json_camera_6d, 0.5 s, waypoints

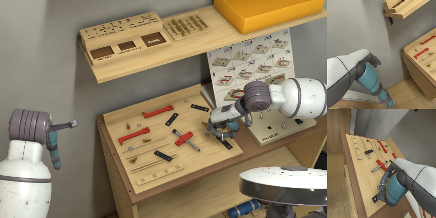R 228 104 1433, 11 71 69, -90 -22 37, 0, tips 24 44 133, 28 68 135, 9 54 81. L -340 114 1119, 2 69 72, 40 65 -64, 119, tips 22 14 152, 30 -130 154, 6 -130 154. Base. Camera 1195, -2 -69 -72
{"right": {"position": [0.228, 0.104, 1.433], "rotation": [-0.414, 0.667, -0.619, -0.903, -0.217, 0.371], "gripper": 0.000, "thumb": [0.024, 0.044, 0.133], "index": [0.028, 0.068, 0.135], "middle": [0.009, 0.054, 0.081]}, "left": {"position": [-0.340, 0.114, 1.119], "rotation": [0.916, -0.303, 0.263, 0.400, 0.653, -0.643], "gripper": 0.119, "thumb": [0.022, 0.014, 0.152], "index": [0.030, -0.130, 0.154], "middle": [0.006, -0.130, 0.154]}, "base": [0.000, 0.000, 0.000]}

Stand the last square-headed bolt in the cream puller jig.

{"right": {"position": [0.407, 0.042, 1.490], "rotation": [-0.432, 0.666, -0.608, -0.873, -0.141, 0.466], "gripper": 0.000, "thumb": [0.025, 0.048, 0.132], "index": [0.028, 0.064, 0.134], "middle": [0.009, 0.054, 0.081]}, "left": {"position": [-0.340, 0.114, 1.119], "rotation": [0.916, -0.302, 0.263, 0.400, 0.653, -0.643], "gripper": 0.119, "thumb": [0.022, 0.014, 0.152], "index": [0.030, -0.130, 0.154], "middle": [0.006, -0.130, 0.154]}, "base": [0.000, 0.000, 0.000]}
